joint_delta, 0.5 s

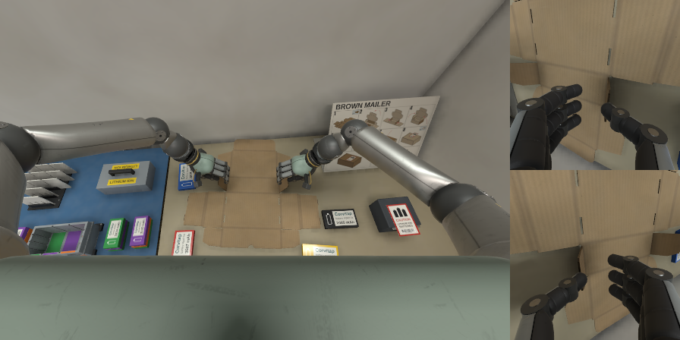R joints 39 38 -55 85 -68 -14 26, 500 -122 89, 1 47 -88, 1 88 47, 27, tips 0 -20 143, 23 26 147, 0 26 147, -23 26 147. L joints 70 42 -107 88 -40 7 41, 504 138 88, -1 -47 -88, 3 88 -47, 25, tips 0 17 142, 23 -25 147, 0 -25 147, -23 -25 147. Torso joints 902. Base. Head 0 60. Camera 120 0 812, 50 0 -87, 0 -100 0

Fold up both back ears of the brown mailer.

R500497499494502503495511t500489503i500500500m500500500r500500500 L497497500493503504497515t500516504i500500500m500500500r500500500 B500500500
